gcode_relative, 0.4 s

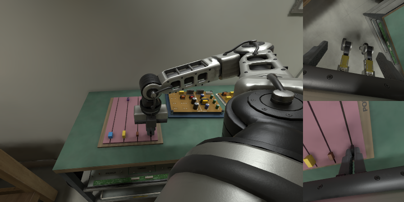R 303 -310 854, 0 0 -100, -72 -69 0, 6. L 388 113 1022, 0 0 -100, 0 -100 0, 110. Base. Head -50 40. Camera 95 -65 1275, 49 -59 -64, -77 -64 0

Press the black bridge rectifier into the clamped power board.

T1 G91 G1 X-0.1 Y-0.7 Z16.4 A0.0 B0.0 C-0.2 S0.0
